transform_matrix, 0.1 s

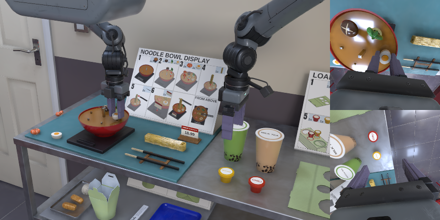R 268 -305 1079, 0 0 -100, -100 -7 0, 94. L 343 178 977, 1 0 -100, 2 -100 0, 30. Base. Camera -658 -633 1556, 78 47 -40, 52 -86 1
right matrix: 0.069 -0.998 -0.002 0.268 -0.998 -0.069 0.002 -0.305 -0.002 0.002 -1.000 1.079; gripper: 0.094
left matrix: 1.000 0.017 0.013 0.343 0.017 -1.000 -0.003 0.178 0.012 0.003 -1.000 0.977; gripper: 0.030
base: 0.000 0.000 0.000

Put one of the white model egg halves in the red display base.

left matrix: 1.000 0.016 0.014 0.344 0.017 -1.000 -0.004 0.178 0.014 0.004 -1.000 0.969; gripper: 0.000
